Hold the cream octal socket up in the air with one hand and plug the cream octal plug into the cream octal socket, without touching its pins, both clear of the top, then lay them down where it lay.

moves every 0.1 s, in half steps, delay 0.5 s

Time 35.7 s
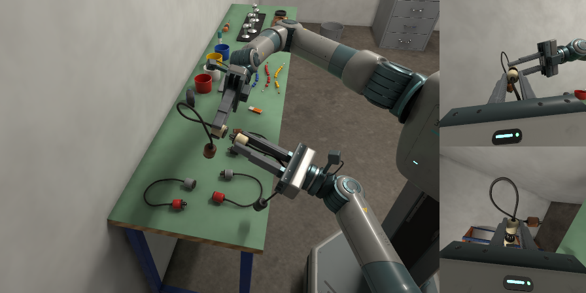C543 R494619394469520407487596525031e559618528 L508622390414477545548495588030e592647279

hold
hold
hold
hold
hold
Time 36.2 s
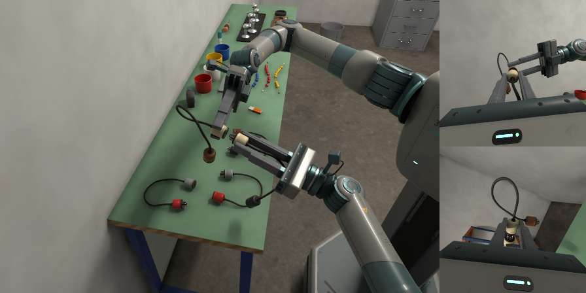C543 R494620394469520407488596525031e559618528 L508622390414477545548495588030e592647279

hold
hold
hold
hold
hold
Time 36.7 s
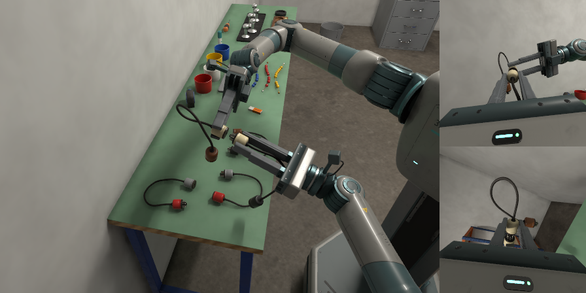C543 R494620394469520407487596525031e559618528 L508622390414477545548495588030e592647279

hold
hold
hold
hold
hold
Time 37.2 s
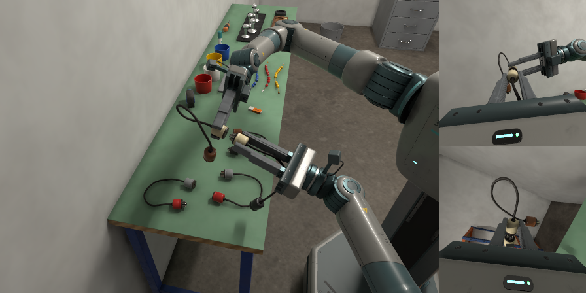C543 R494620394469520407487596525031e559618528 L508622390414477545548495588030e592647279

hold
hold
hold
hold
hold
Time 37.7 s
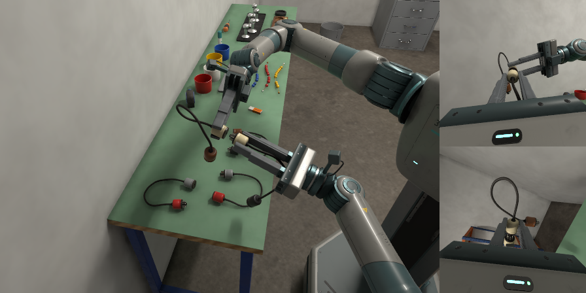C543 R494620394469520407487596525031e559618528 L508622390414477545548495588030e592647279

hold
hold
hold
hold
hold
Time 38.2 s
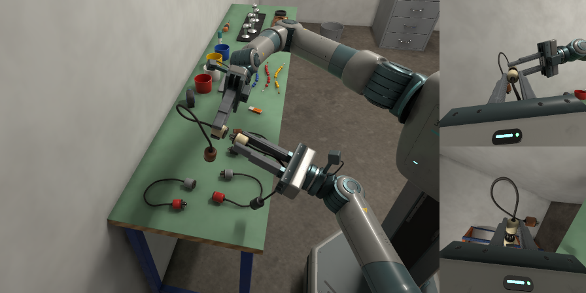C543 R494620394469520407487596525031e559618528 L508622390414477545548495588030e592647279

hold
hold
hold
hold
hold
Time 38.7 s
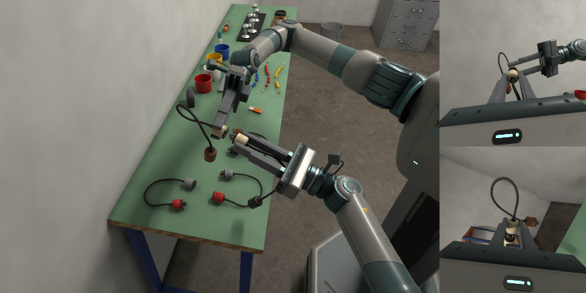C543 R494620394469520407487596525031e559618528 L508622390414477545548495588030e592647279

hold
hold
L501498502500498500500
L498498505499494498500
L493496508501492497500
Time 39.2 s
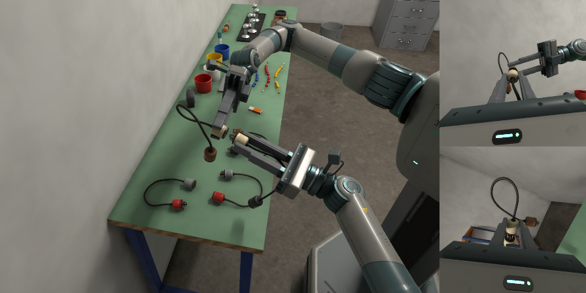C543 R494620394469520407487596525031e559618528 L508622390414477545548495588030e592647279

R504496500 L490494510
L489494509
L488494507500498500500
L489494506
L487494505
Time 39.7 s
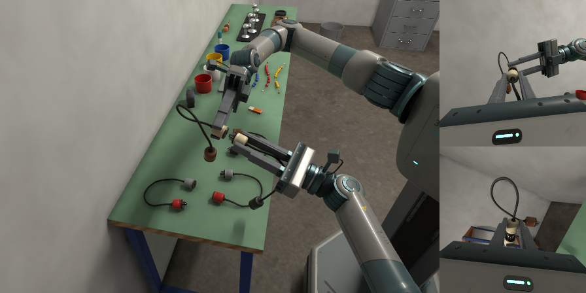C543 R494620394469520407487596525031e559618528 L507622390413477544546495589030e592646280

L489494506
L489494506
R512498493500498500500
hold
hold
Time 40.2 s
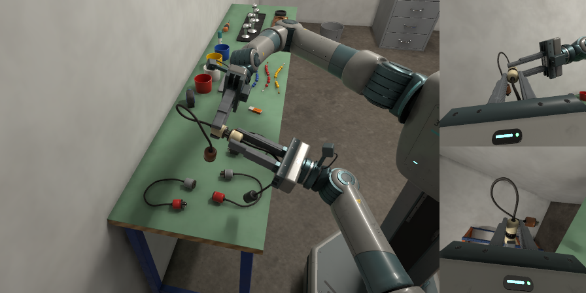C543 R494619394468520407488596525031e559618528 L505621392412478542544495590030e589646283

hold
hold
hold
hold
hold
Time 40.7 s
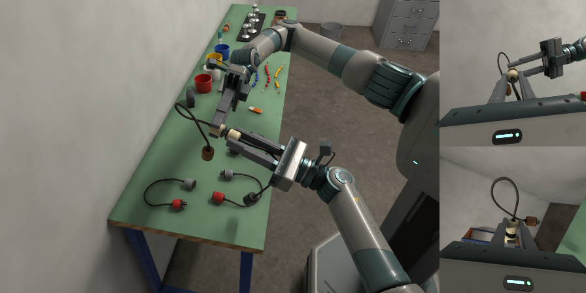C543 R493619394467520408488596525031e559618528 L503621393412478542544495590030e589645284

hold
hold
hold
R518500490500496500500 L491494505
R523502487500494500500 L488494507
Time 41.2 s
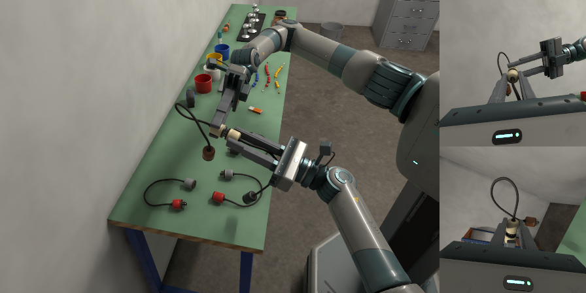C543 R493619394467520408488596525031e559618528 L503621393412478542544495590030e589645284

R526502486 L483492507
R532504483499492498500 L482492508
R532504483 L482492508
hold
R525502486502494499490
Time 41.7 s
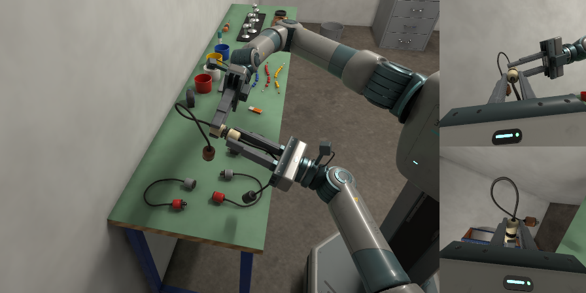C543 R493619394467520408488596526031e559618528 L503621393412478542544495590030e589645284

R523502487502494499490
R523502487502494499490
hold
hold
hold
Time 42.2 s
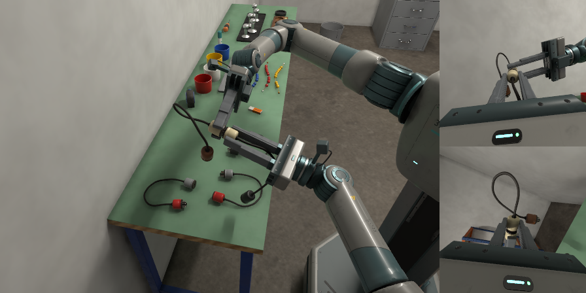C543 R495620394468520407487596525031e560618528 L502621394412477542544494590030e588645285

hold
hold
hold
hold
hold
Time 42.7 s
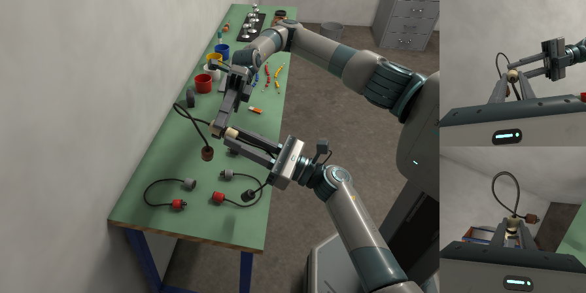C543 R495620394468520407487596525031e560618528 L502621394412477542544494590030e588645285

hold
hold
hold
hold
hold
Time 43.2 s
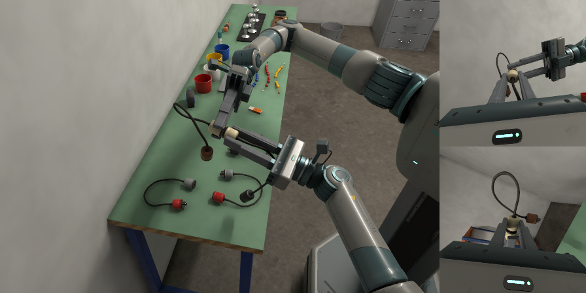C543 R495620394468520407487596525031e560618528 L502621394412477542544494590030e588645285

L496496500
L503498496
L508500493
R517502489502496499510 L512502493
R514500492502496499509 L509500495
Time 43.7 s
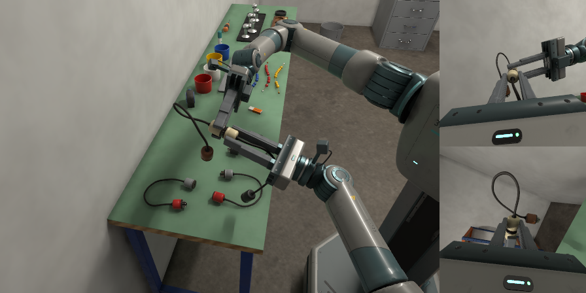C543 R495620394468520407487596525031e560618528 L502621394412477542544494590030e588645285

hold
hold
R502498499500500500500
R492496502498504501500
R483494507499510503500
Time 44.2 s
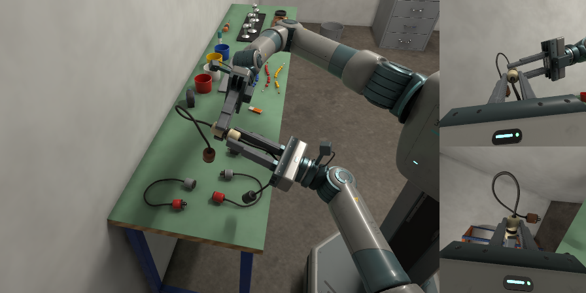C543 R497620393470520407487596525041e560618528 L503621393412478541544494590030e589645284

R471490514497518504500
R464486518497522506500
R466486517497520506500
R473488513498516505500
R486492508 L504498498
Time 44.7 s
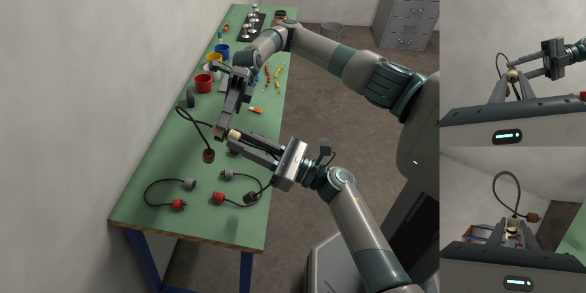C543 R496620393469520407487596525040e559618528 L504621393412478542544494590030e589645284

hold
hold
R502498499500502500474
hold
R504498498
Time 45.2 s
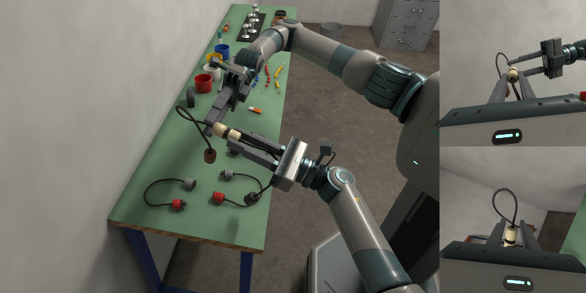C543 R489618396457518412487596525040e560618528 L504621393412478542544494590030e589645284

hold
hold
R510498497
R513498495498500501486
R513500495
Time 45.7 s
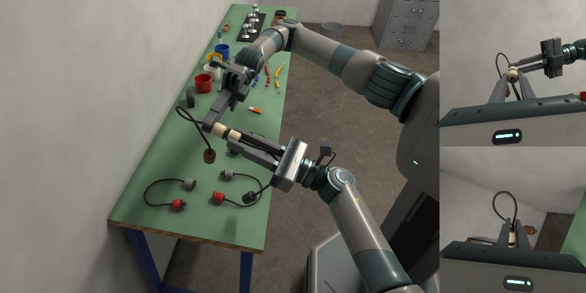C543 R488618396455517412488596525014e560618528 L504621392412478542544494590030e589645284

R511498494
R509498495500498500500
hold
hold
hold
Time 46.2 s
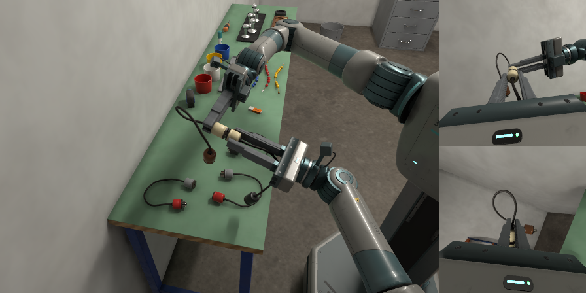C543 R489618396455517412488596525010e560618529 L504621392412478542544494590030e589645284

hold
hold
R507498496
hold
hold
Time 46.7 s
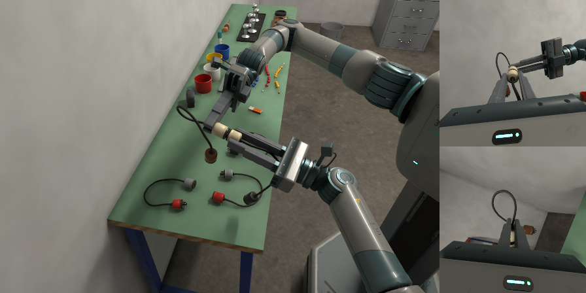C543 R489618396455517412488596525010e560618529 L504621392412478542544494590030e589646284

hold
R512500493 L495496503
R518500490502496499500 L489494506
R525502488 L484492509
R530504484502494499500 L481492511
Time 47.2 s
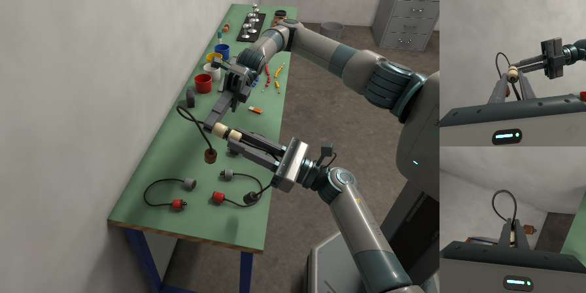C543 R489618396455517412487596525010e560618529 L504621392412478542544494590030e589646284

R532504483 L480492509
hold
hold
hold
hold
L482492505
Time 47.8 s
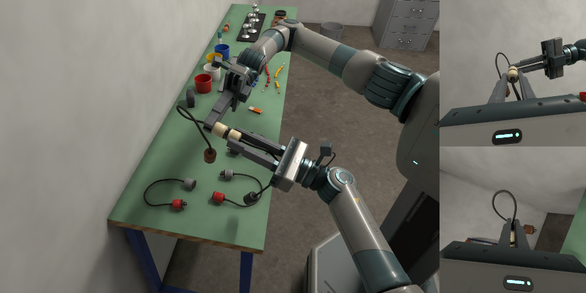C543 R489618397454517413487596525009e561618529 L504621393412478542544494590030e589646284

hold
hold
hold
hold
hold
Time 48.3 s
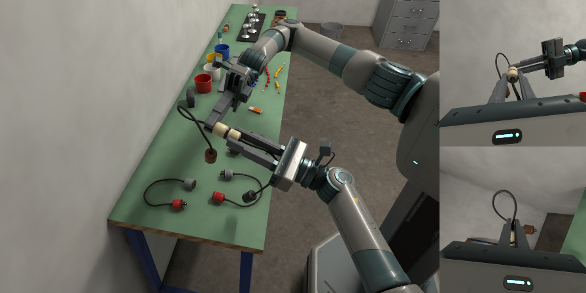C543 R489618397454517413488596525009e561618529 L504621393412477542544494589030e589646284

hold
hold
hold
L493494499
L503498496
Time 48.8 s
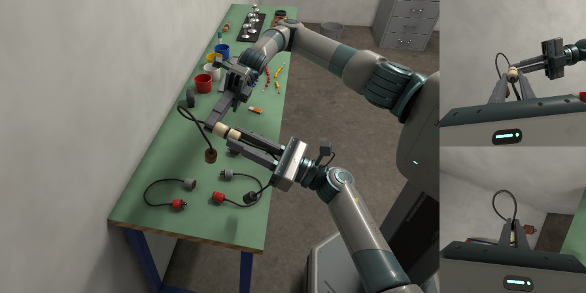C543 R489618397454517413488596525009e561618529 L504621393412477542544494589030e589646284

L511500491
R522502486502494499537 L516502491
L512500493
R511500494500496500500
R505498497
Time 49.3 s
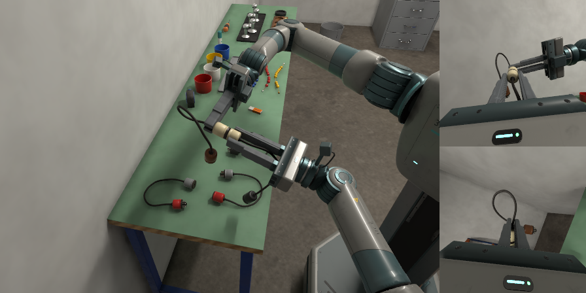C543 R490618396454517413488596525009e561618529 L504621393412477542544494590030e589646284

R505498497
R511500494502494499500
R518500490501490497500
R525502488503484496500
R531504485503480496500
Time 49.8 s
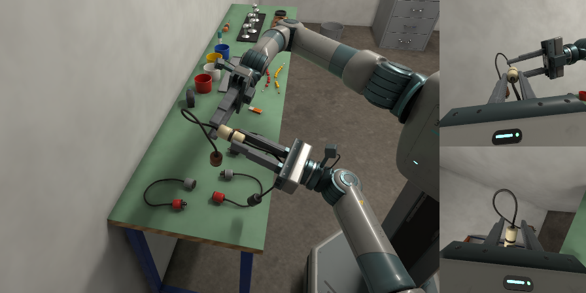C543 R492619395457518412487596525046e561618529 L506622391412478542544494590030e590646283

R529504486503480496500
R525502488501484497500
R517500493502490499500
R511498496
hold
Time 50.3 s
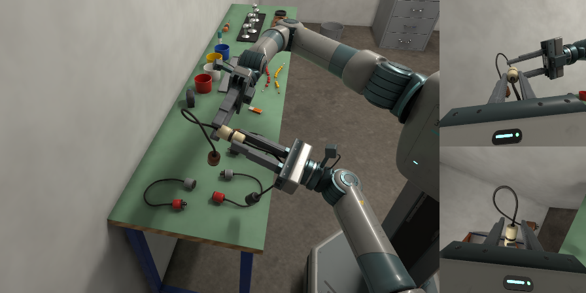C543 R494620394462519409487596525046e560618529 L506622391412478542544494590030e590646282

R504496498500500500460
R504496498500500500460
R504496498500500500462
hold
hold
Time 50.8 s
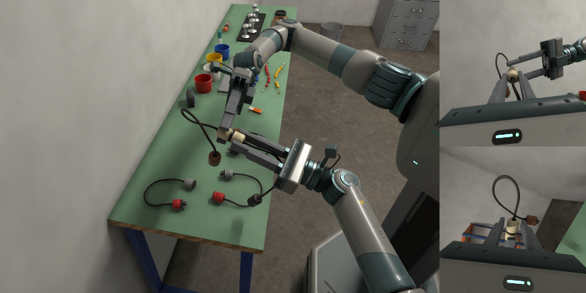C543 R498621392472521406486596525046e559618528 L506622391412478542544494590030e590646282

hold
hold
hold
hold
hold
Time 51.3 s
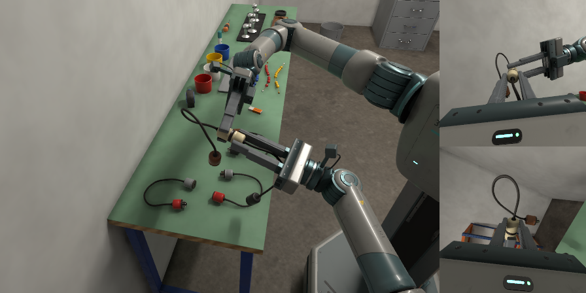C543 R498621392472521406487596525031e559618528 L506622391412478542544494590030e590646283

hold
hold
L508500498
L513500495
hold
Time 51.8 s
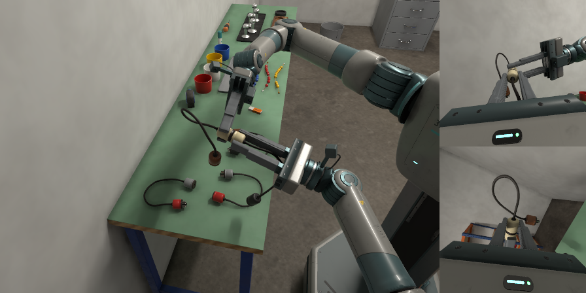C543 R498621392472521406486596525031e559618528 L506622391412478542544494590030e590646283

L511500496
hold
hold
hold
hold
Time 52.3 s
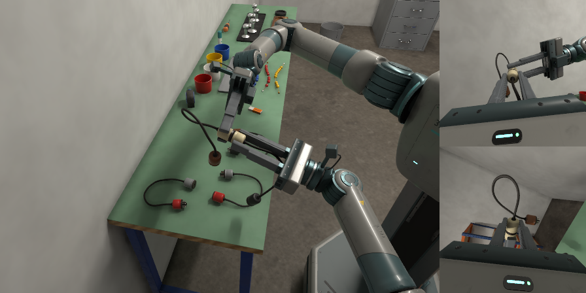C543 R499621391472521406486596525031e559618528 L506622391412478541543494590030e590647282

hold
hold
hold
hold
hold
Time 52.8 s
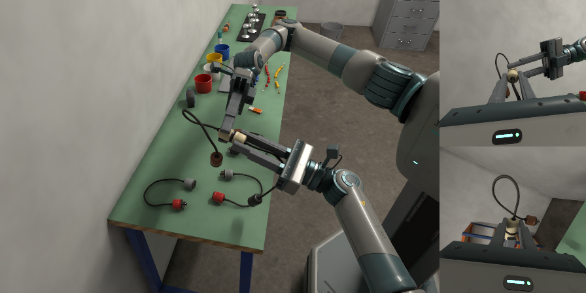C543 R499621391473521406487596525031e559618528 L507622391412478541543494590030e590647282

hold
hold
hold
hold
L503498501
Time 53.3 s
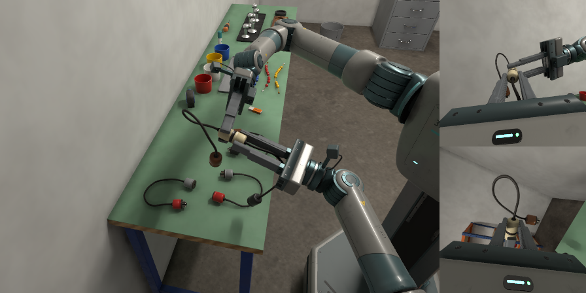C543 R499621391473521406487596525031e559618528 L507622391412478541543494590030e590647282

L499498503500502500529
L499498503
hold
L502496499
L505496497
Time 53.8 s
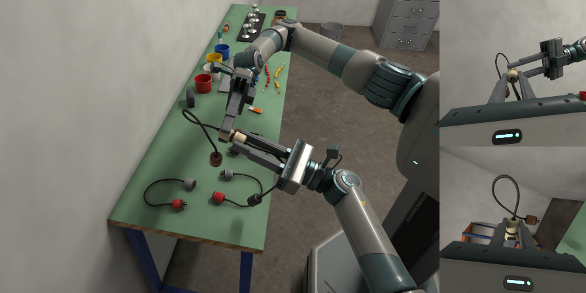C543 R499621391473521406487596525031e559618528 L507622391412478541543494590030e590647282

L520500491
L540506482
L564512471
R504496503 L576510465500500500514
R502496524506500494500e512510505 L576478463
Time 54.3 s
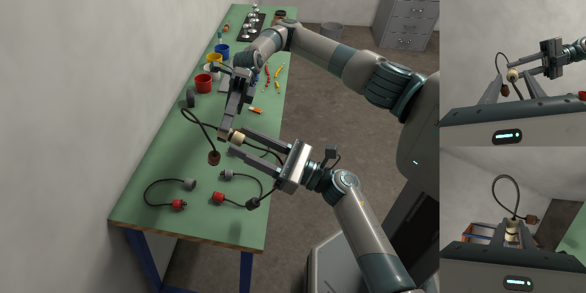C543 R498620392472521406486596525031e559618528 L506622391412478542544494590059e590646282

R499494553511500487500e522520511 L566440466500500500509
R499492585518500479500e529522516 L552422474
R499490610524498473500 L538432481
R499492622528500471500 L524458489
R497492627529500470500
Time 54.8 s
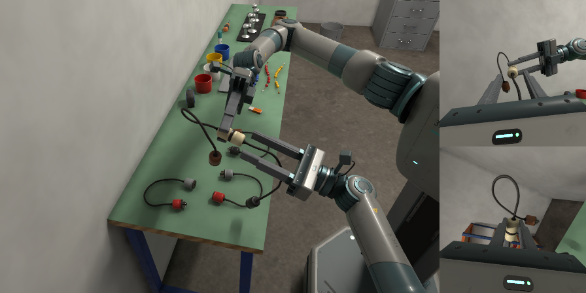C543 R498620392472521406487596525031e559618528 L515624387412478542544494590071e594649277

R498492629530502472500
R498492629532504471500
R499494631532504471500
R499498631534506470500
R499500631535506472500
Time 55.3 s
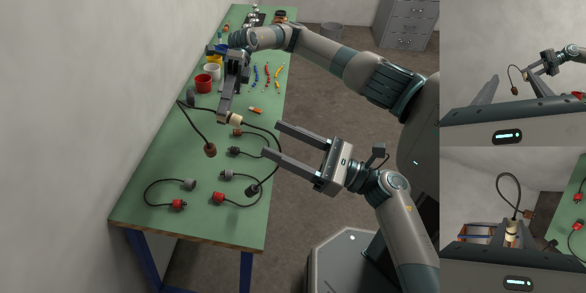C543 R497620410477537410500593538031e566622531 L525612382412478542544494590080e596639270

R499502631536508471500
R499506631537510473500
R499510631539510472500
R500514628540510473500
R499516619538510474500
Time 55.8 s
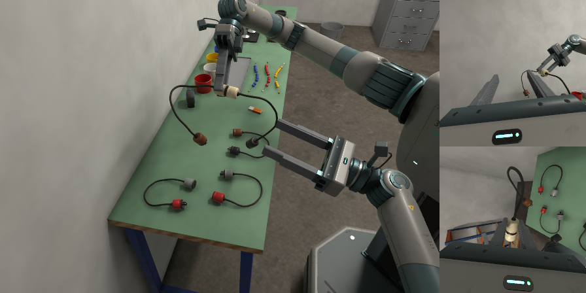C543 R496619438485560421520580557031e567621532 L525611382412478542544494590080e596639270

R501512584531508481500
R501506552521506488500
R503504526512504493500
R502502517509504495500
R501504515507504496500
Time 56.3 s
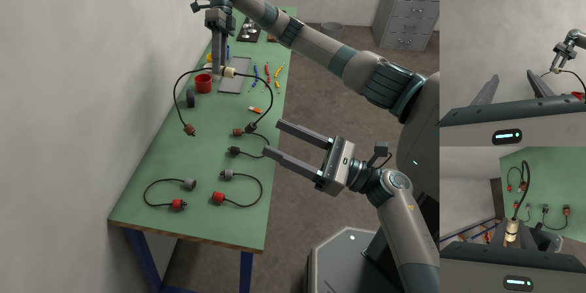C543 R496621467496580441539556573031e563617530 L525611382412478542544494590080e596639270

R502504517507502496500e503488501 Le498498501
R502502517505502497500e507482501
R502502517507502496500e507478501
R502500517507502496500e505478502 Le499500503
R504502516507502496500e506480499
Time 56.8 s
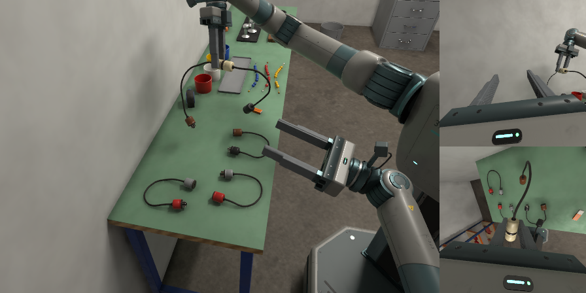C543 R495623479502589454547540579031e560614528 L525611381412478542544494590080e596639270

R502502517505502497500e504480500
R501502515505502497500e504482500
R502502517508502498500e502480499
R503508526513504495500e507476501
R504512537517506493500e507470501
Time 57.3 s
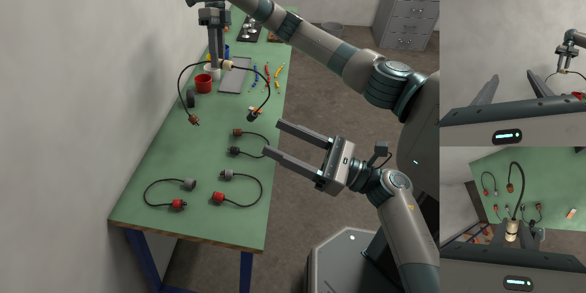C543 R495624483504591458549535580031e561611529 L525611382412478542544494590080e596638270

R504516544518508490500e504468498
R503520546522508490500e500470496
R502530554530510488500e496468493
R502544561533510486500e501458493
R500566562528510489500e514442497
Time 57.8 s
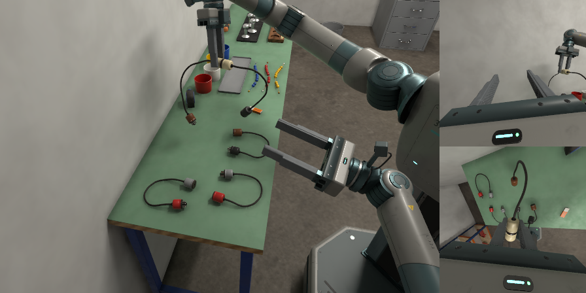C543 R495626487505593463552529581031e562607529 L525611382412478542544494590080e596639270

R499586553518508492500e524436498
R500602534510504497500e521456500
R500612512e510486501
R497612490
R495610475
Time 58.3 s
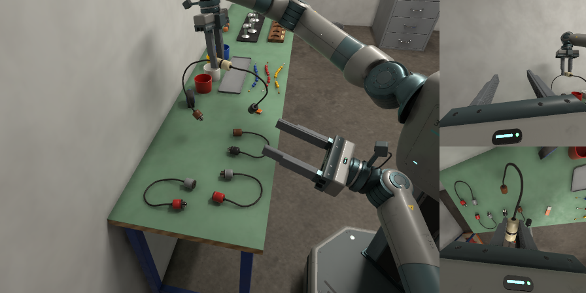C543 R495632498512597480559509581031e564599529 L525611382412478542544494590080e596639270

R496606463
R497604458 L504498498
R497600454
R496600452
R495600453
